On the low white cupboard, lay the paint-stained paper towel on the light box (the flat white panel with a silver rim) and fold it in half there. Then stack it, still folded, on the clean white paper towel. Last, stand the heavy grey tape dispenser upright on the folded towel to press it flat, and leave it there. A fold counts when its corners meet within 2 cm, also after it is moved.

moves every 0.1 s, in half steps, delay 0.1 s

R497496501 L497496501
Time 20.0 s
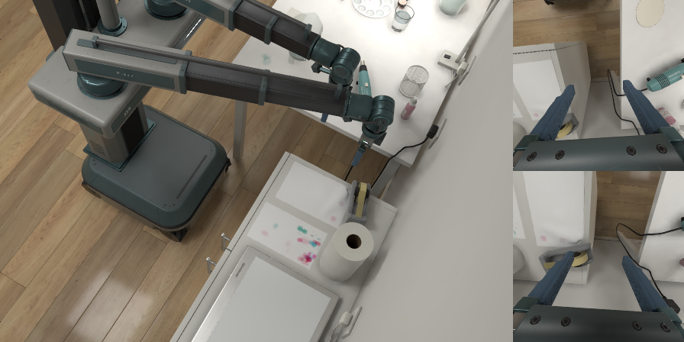C565 R597866442500600500549500587080e573803447 L576866480500600500549500587080e554803493

R482496490
R458496472
R433496456 L498496499
R417496447 L498496499500500500496
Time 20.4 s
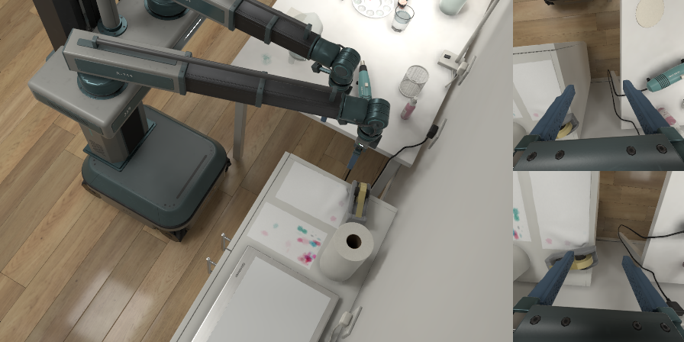C565 R592866438500600500549500587080e569803445 L576866480500600500549500587080e554803493

R408496443 L494496490504506497500
R409496441 L485496473507514495494
R408496440 L478494458514522492500
R409496441500500500500 L472494448516526488495
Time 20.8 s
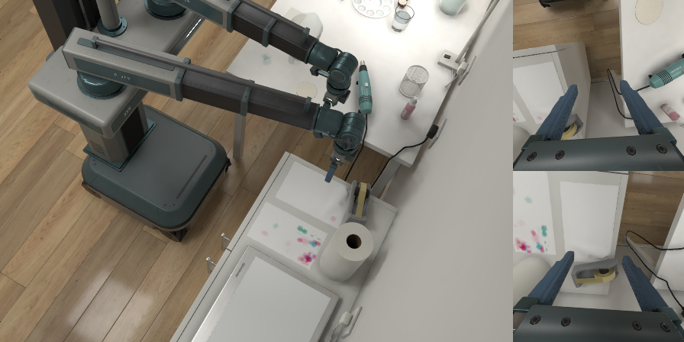C565 R574866426500600500549500587080e552803436 L574866476502600503555496584070e552803490

R409496441 L470492442517530486500
R409496441 L468490441517530486494
R408496443 L470488442515530485500
R408496443 L470486442513530484495
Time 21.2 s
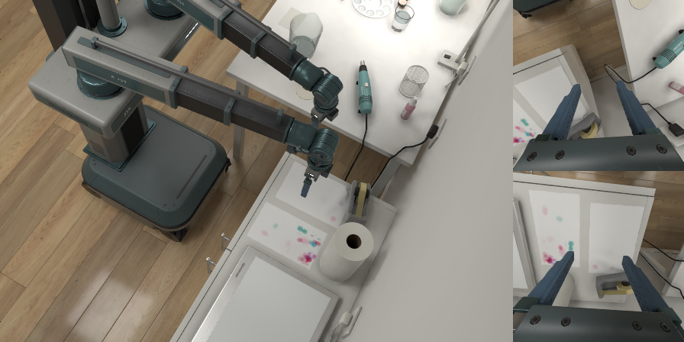C565 R553866412500600500549500587080e529803423 L567864462516598515571479567059e539803471

R408496447 L470486442513530484500
R404496450 L470484442511530483494
R402496455 L470482442510530482500
R400496461 L470480442510530482494
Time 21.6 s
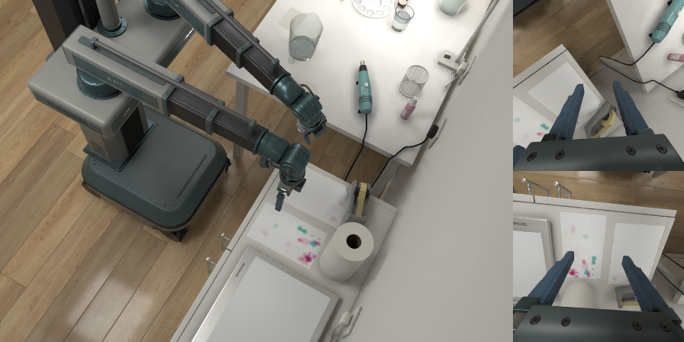C565 R535866403500600500549500587080e516803417 L562862452529594518580466550048e529803462

R398496465 L470478442510530482500
R398496465 L470476442509530480495
R397496464 L470476442506530481500
R398496465 L470474442506530481494
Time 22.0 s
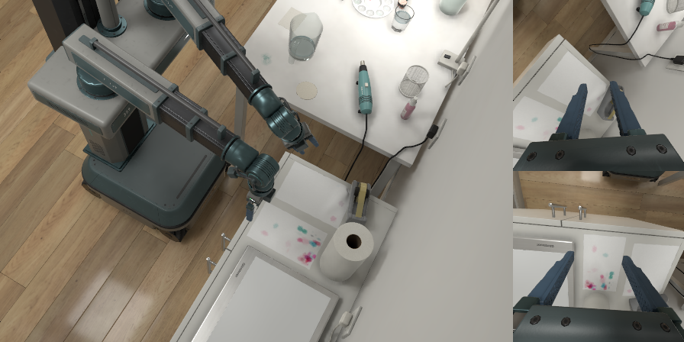C565 R514866395500600500549500587080e497803411 L556858439545588516583452529037e516803452

R398496465 L472472443504530480500
R400496466 L471472445504530480494
R398496465 L471470445503530479500
R398496466 L470468442500530479495
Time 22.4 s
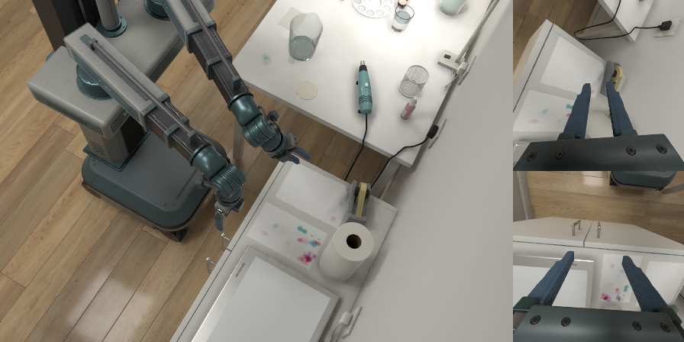C565 R491866386500600500549499587080e474803405 L549852425562578506578438507025e500803445

R396496470 L470468442500530479500
R395496474 L472466443500530479494
R395496479 L471464445498530478500
R394496481 L469462444495532479495
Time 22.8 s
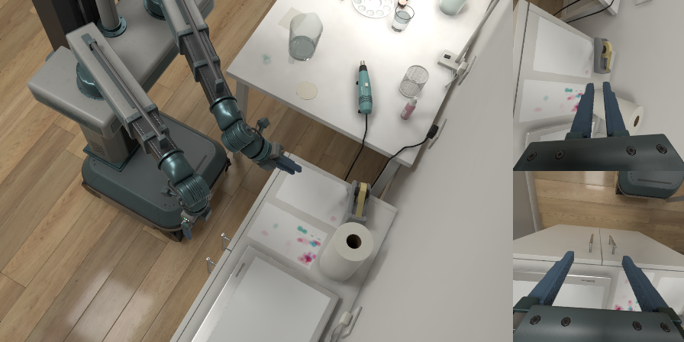C565 R472866381500600501549499587080e460803402 L544847414572570494569428493014e491803443

R394496481 L469462444495532479500
R395496479 L472462443495530479500
R394498481 L474460444493528480500
R396498482 L474462447492528482492
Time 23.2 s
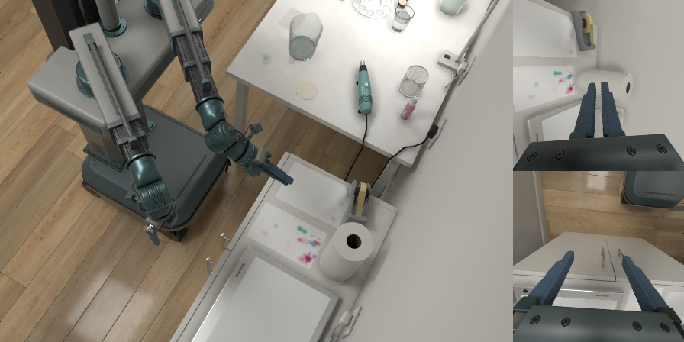C565 R447866376500600501549499587080e437803399 L537838401578556473553417481008e481803442

R395496488 L475464454493526484500
R394498494 L480468462493522487500
R394496498 L487478477494514490500
R392496502 L493488492
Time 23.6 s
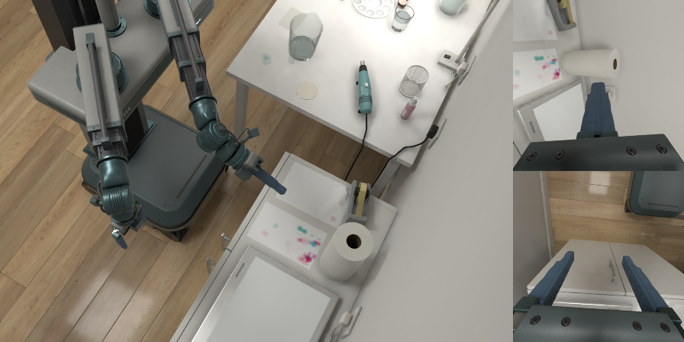C565 R427866374501600501549499587080e424803398 L533833393578548459542412478000e478803443

R393498503 L498494499498502499500
R392498505
R395498504
R400498504
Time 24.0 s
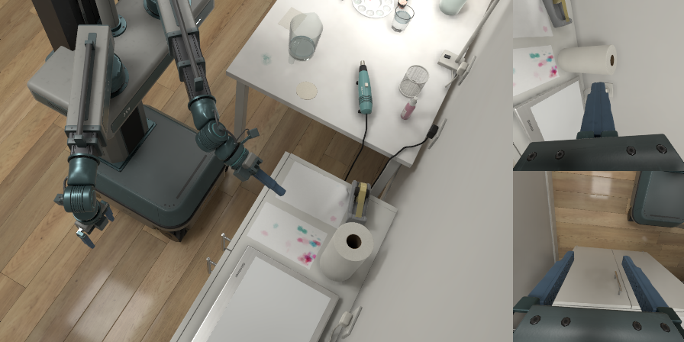C565 R402866374501600500549499587080e402803399 L532832392577547457541412478000e477803443

R412498502
R426498502
R451498503
R477498504
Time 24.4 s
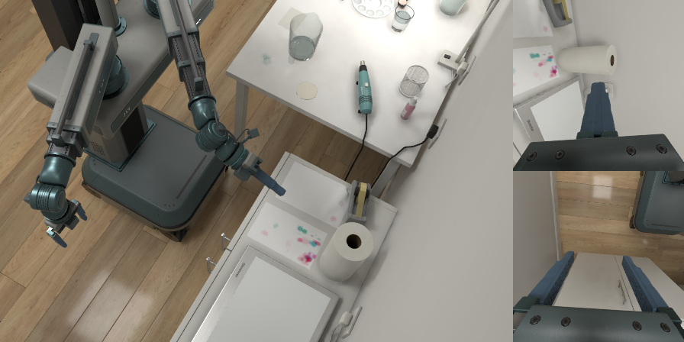C565 R387866374501600500549499587080e392803399 L532832392577547457541412478000e477803443

hold
hold
hold
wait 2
L500496504
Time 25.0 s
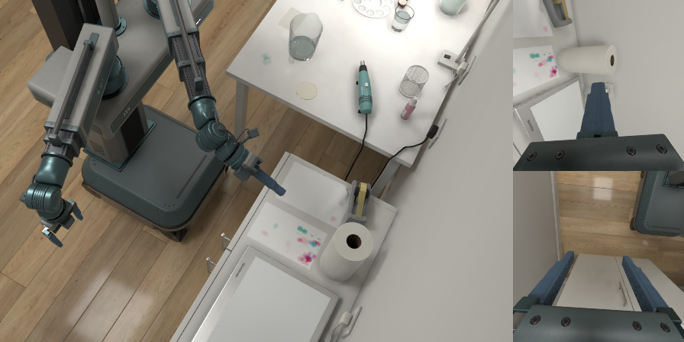C565 R386866374500600500549500587080e390803399 L532832392578547457541412478000e477803443

hold
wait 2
R501500503 L501500503
R501506503e499510502 L500508504e500510500
R501516503e499520502 L500516504e500520500
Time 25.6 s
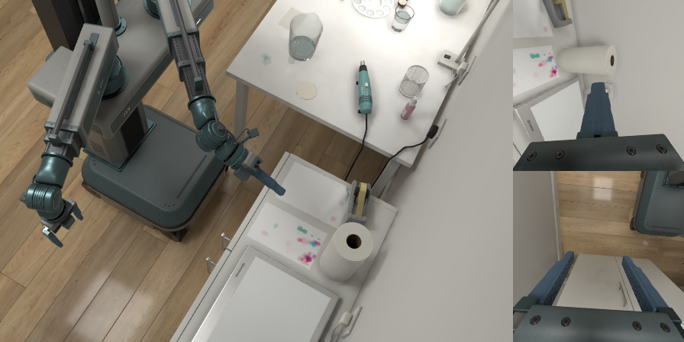C565 R386866374500600500549500587080e390803399 L532833392578547457541412478000e477803444

R499526502e499530502 L501526503e500530500
R499536502e499538502 L501536503e500538500
R499546502e500544500 L501544503e503544499
R501554503e499546502 L501552503e503546499
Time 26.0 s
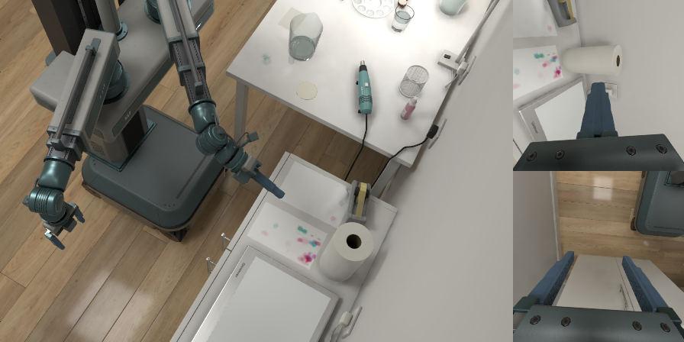C565 R386872374500600500549500587080e390808399 L532839392577547457541412478000e477808444

R501558503e499546502 L501558503e504546497
R501554503e500546500 L501552503e503546499
R501556503e500546500 L501550503e501546498
R501554503e500546500 L499546502e500546500
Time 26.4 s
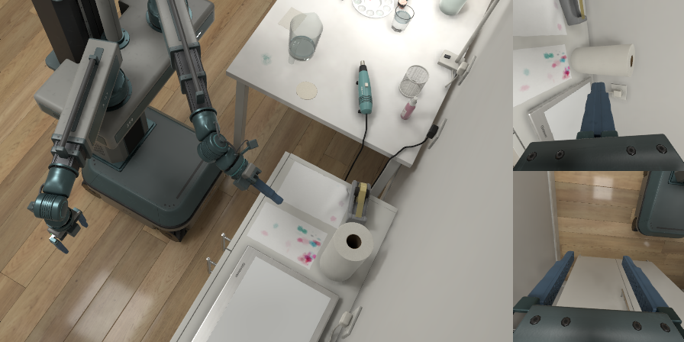C565 R386884375500600500549500587080e390821399 L532851392577548458542412477000e478821443

R502558501e500546500 L499550502e500546500
R500556500e500546500 L501550503e500546500
R499556502e499546502 L501550503e500546500
R499556502e499546502 L501548503e500546500
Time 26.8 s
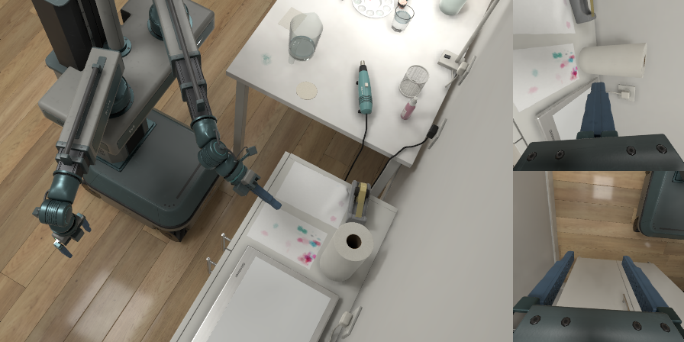C565 R386893374500600500549500587080e390828399 L532860392577548458542412477000e478828443

R501556503e499546502 L499548502e500546500
R501556503e499546502 L501548503e500546500
R501556503e499546502 L501548503e500546500
R499558502e499546502 L501550503e500546500
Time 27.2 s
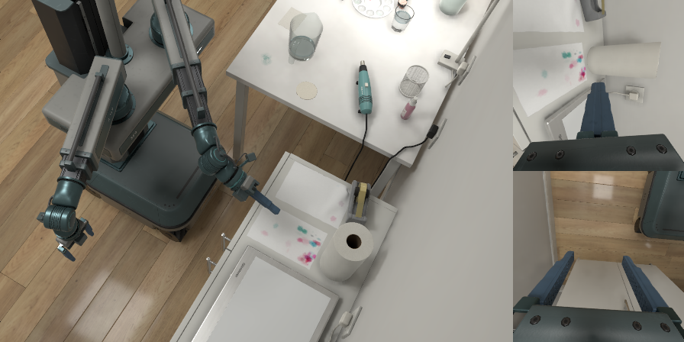C565 R386904374500600500549500587080e390841399 L532871392577548458542412477000e478841443

R499554502e499546502 L499548502e500546500
R501556503e499546502 L499548502e500546500
R501556503e501546503 L501548503e500546500
R501556503e499546502 L501550503e500546500
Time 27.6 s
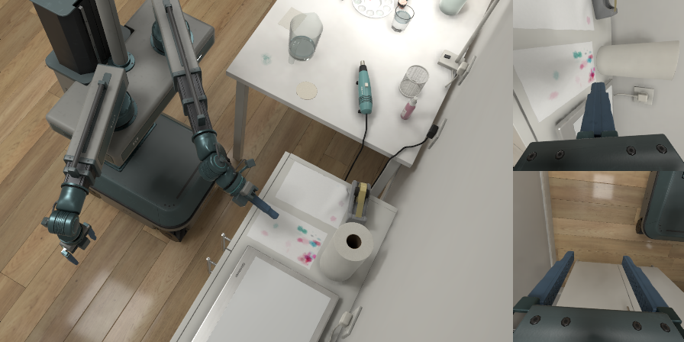C565 R386913375500600500549500587080e390848399 L532880392577548458542412477000e478848443

R499556502e500546500 L501548503e500546500
R500554500e500546500 L499546502e500546500
R500550500e500546500 L499544502e499546502
R501542503e499546502 L501536503e496546503
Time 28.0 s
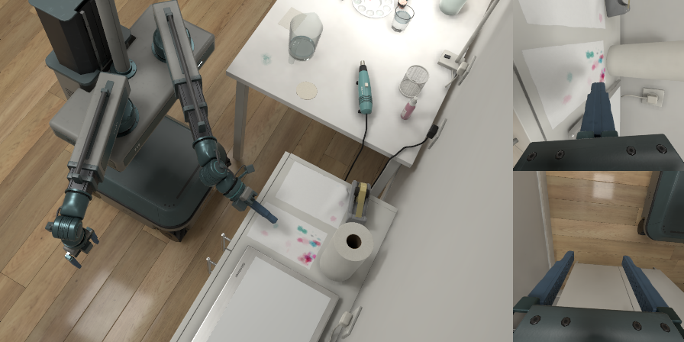C565 R386924374500600500549500587080e390861399 L532891392577548458542412477000e478861443

R501532503e501534503 L501526503499500497500e497534501
R501516503e499518502 L499514502e499518502
hold
hold
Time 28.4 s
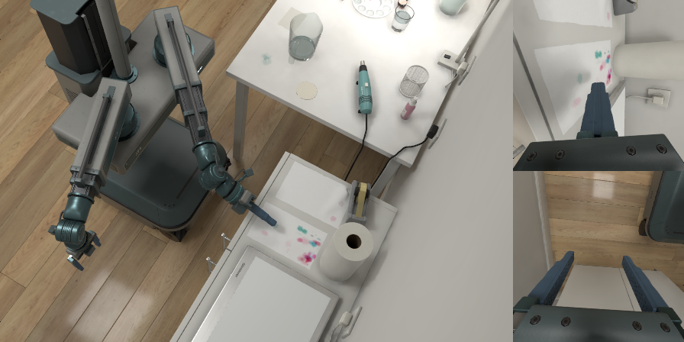C565 R386929374500600500549500587080e390866399 L532895392578547458541412478000e477866444

L501500503501500503500
L499520506506500510500
L496538507510500519500
L496538507510500519500
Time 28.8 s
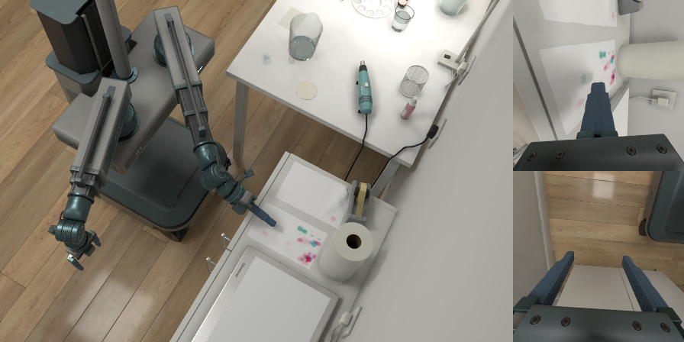C565 R386929375500600500549500587080e390866399 L532898393575551459545414475000e478866443

L496528507507500516500
L487514511
L475504516
L458504527
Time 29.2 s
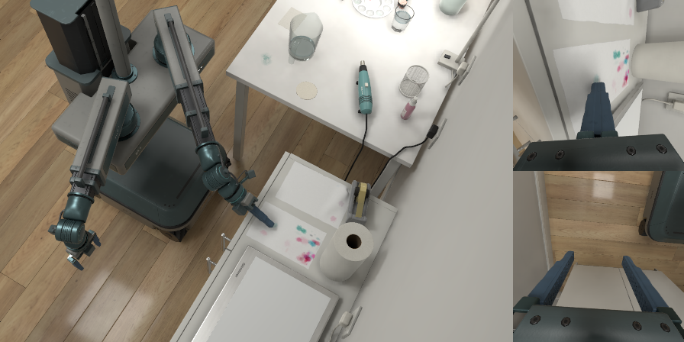C565 R386928375500600500549500587080e390866399 L529903395571559461552419472000e478866444

L448504533
L450504529
L460502523
L475488516498500495500
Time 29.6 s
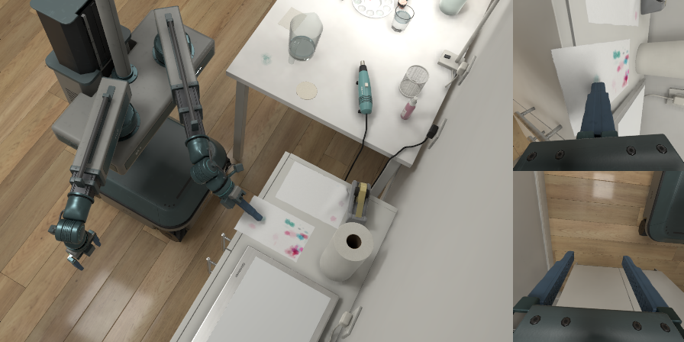C565 R386928375500600500549500587080e390866399 L520903400571559461551419472000e470866449

L483474511493500487510
L470474518492500489506
L448484528497500494508
L437490536497500496500
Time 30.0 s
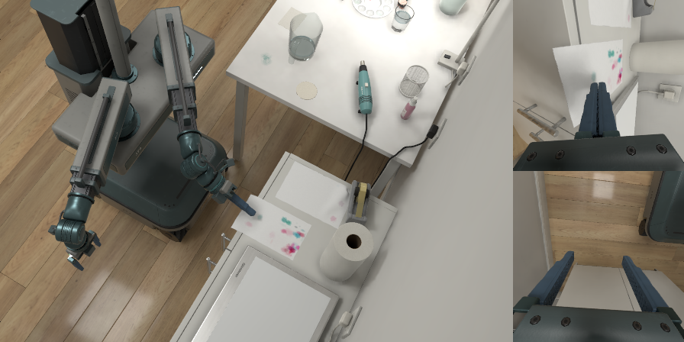C565 R386929375500600500549500587080e390866399 L513899404575552459546415475010e462866455

L440496535500500500520
L454522530507500513500
L470546518513500523500
L484538507510500519500
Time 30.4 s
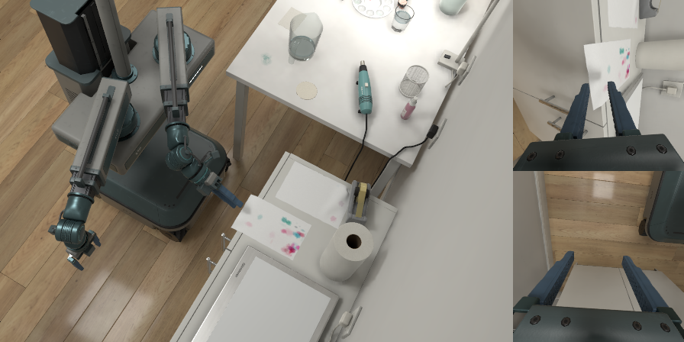C565 R386929375500600500549500587080e390866399 L503902409572557460550418472030e456866459

L495516504504500509500
hold
hold
L517502494502500501500
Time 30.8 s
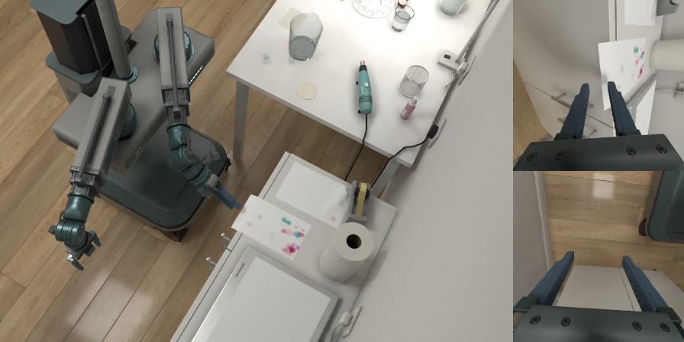C565 R386929375500600500549500587080e390866399 L502905410568563463555422470030e457866459

L533504486501500503500
L537502482
L530498487
L517498494500500500500
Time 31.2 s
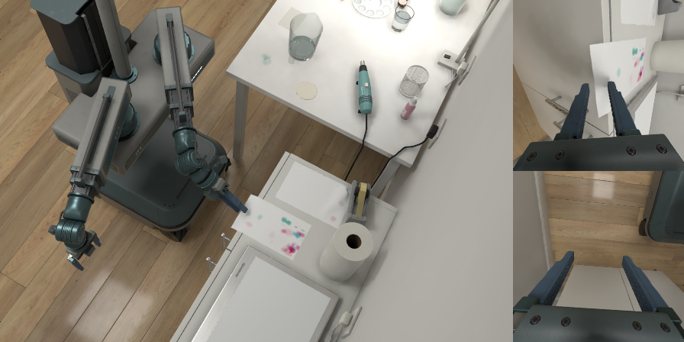C565 R386929375500600500549500587080e390866399 L508906407567564463556423469030e462866456

hold
L500498500
L499498502500500500470
hold
hold
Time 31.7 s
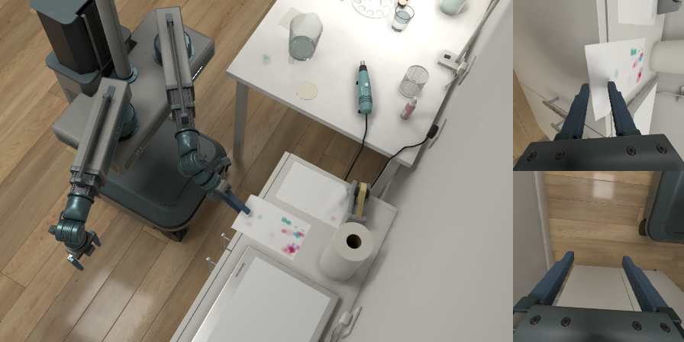C565 R386929375500600500549500587080e390866399 L509906406567564463556423469030e463866454

hold
hold
hold
hold
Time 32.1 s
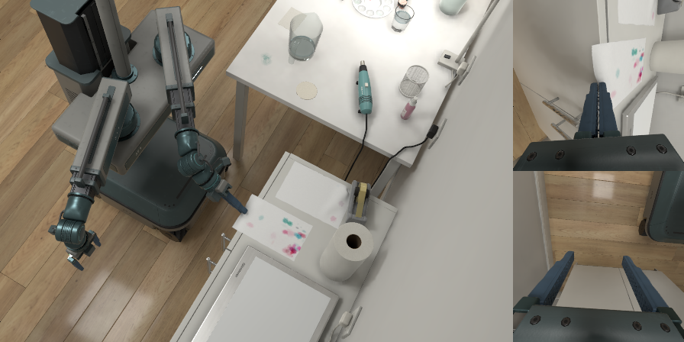C565 R386929375500600500549500587080e390866399 L509906406567564463556423469002e463866454

hold
L503476499492500489500
L508452498487500477500
L511436497485500469500
L515428494482500467500
L516422493480500466500
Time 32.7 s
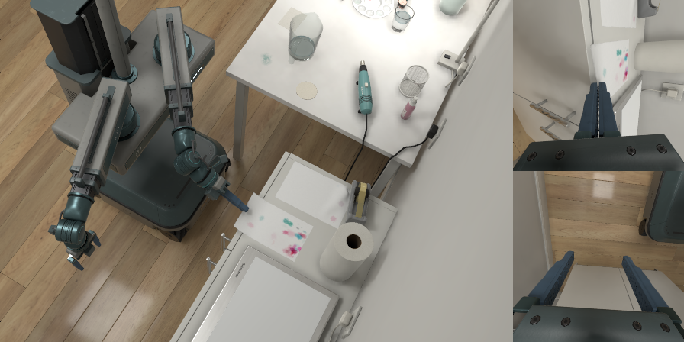C565 R386929375500600500549500587080e390866399 L511899405575552459546415475002e461866456

L517420494480500466500
L517416494483500465500
L517414494481500464500
L515412494481500464500
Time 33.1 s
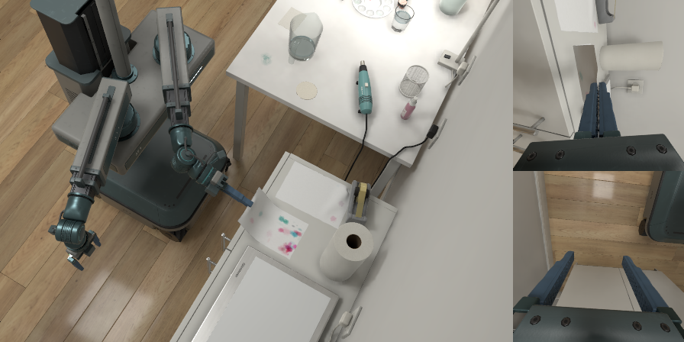C565 R386929375500600500549500587080e390866399 L514883403584527454524404487002e458866458

L515412494481500464500
L515412494481500464500
L516412495481500464500
L515412494481500464500
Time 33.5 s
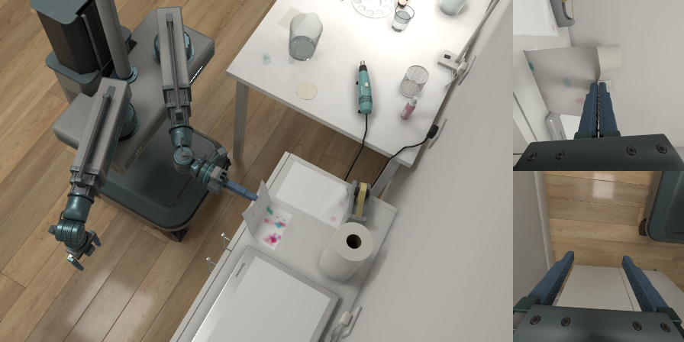C565 R386929375500600500549500587080e390866399 L517866402588500452500400500002e459866457

L515414490480500466500
L518424467482500470500
L521438441487500474500
L521460416491500484500
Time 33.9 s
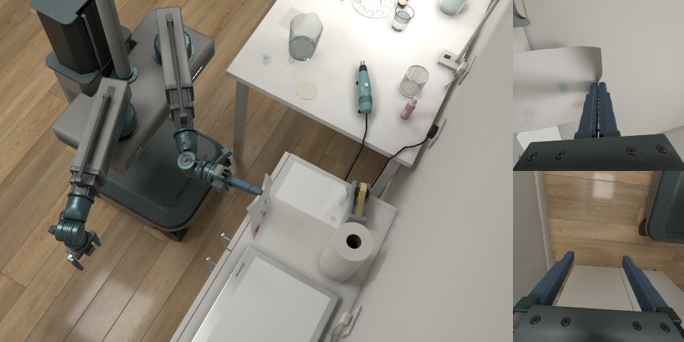C565 R386929375500600500549500587080e390866399 L521848396584472454475404514002e465866448

L522478402
L521488395497500496500
L521492395
L520492397499500497500
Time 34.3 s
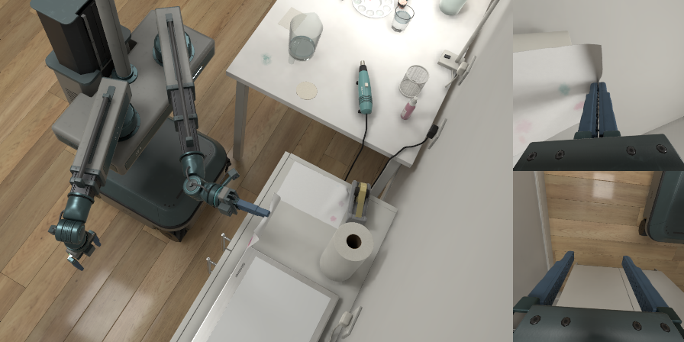C565 R386929375500600500549500587080e390866399 L524845378582466455470406517002e469866432

L522494398
L530494400
L537494404498502499500
L548494408
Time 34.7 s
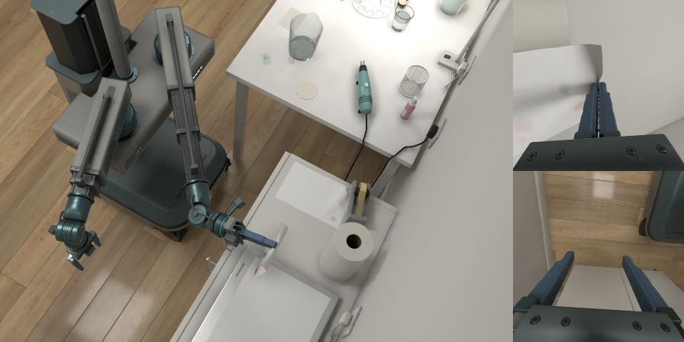C565 R386929375500600500549500587080e390866399 L529844356582465455469406517002e474866409

L558496411
L562496416
L565496419
L571496425
